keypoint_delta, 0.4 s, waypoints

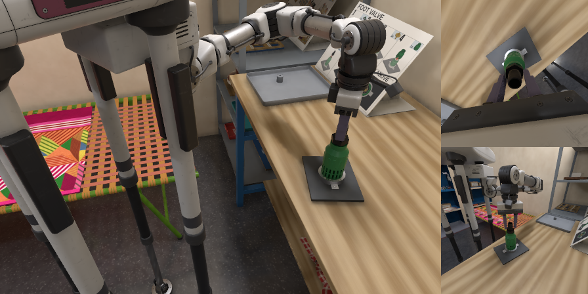R 277 458 634, 0 100 -1, -40 -1 -91, 37. Base. Camera 621, -2 62 79, 100 4 0

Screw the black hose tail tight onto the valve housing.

R500500499457499502545499501 B500500500
